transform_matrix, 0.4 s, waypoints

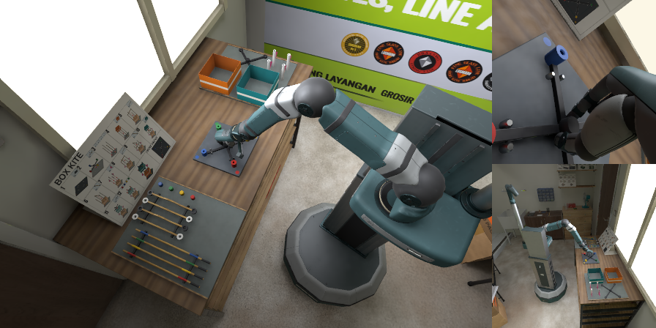R 110 -641 30, -16 -8 -98, 29 -96 3, 6, tips 16 32 124, 15 65 126, 6 40 64. Base. Camera 553 -133 1076, -35 -32 -88, -62 78 -3
matrix: 0.945 0.285 -0.159 0.110 0.275 -0.958 -0.080 -0.641 -0.176 0.032 -0.984 0.030; gripper: 0.006; thumb: 0.016 0.032 0.124; index: 0.015 0.065 0.126; middle: 0.006 0.040 0.064
base: 0.000 0.000 0.000

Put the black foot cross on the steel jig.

matrix: 0.945 0.285 -0.160 0.110 0.275 -0.958 -0.080 -0.641 -0.176 0.032 -0.984 0.029; gripper: 0.023; thumb: 0.016 0.018 0.124; index: 0.015 0.073 0.125; middle: 0.007 0.041 0.070
